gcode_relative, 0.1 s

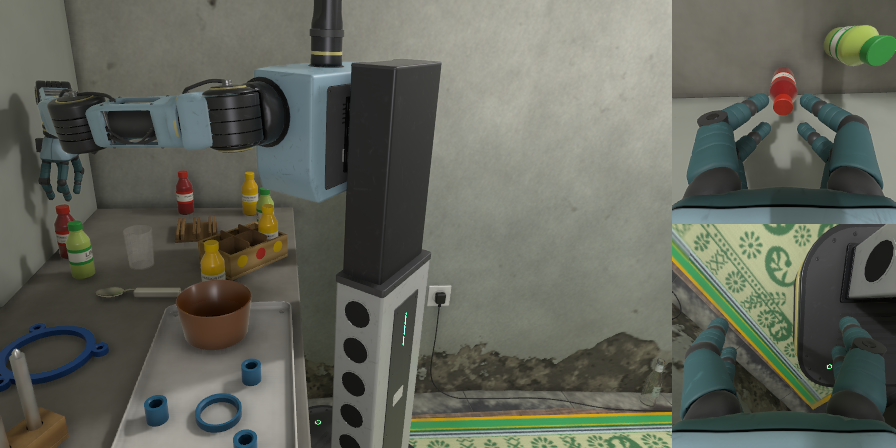R -9 -258 431, -25 0 -97, 0 100 0, 112, tips 19 -66 131, 19 66 131, -19 66 131, -19 -66 131. L 623 253 969, 6 5 -100, -62 79 0, 31, tips 19 24 131, 19 -23 131, -19 -23 131, -19 24 131. Base. Camera -521 812 1359, 51 -77 -38, -83 -56 3

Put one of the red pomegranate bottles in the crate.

T2 G91 G1 X0.7 Y0.6 Z-0.7 A0.0 B0.0 C0.0 S31.3
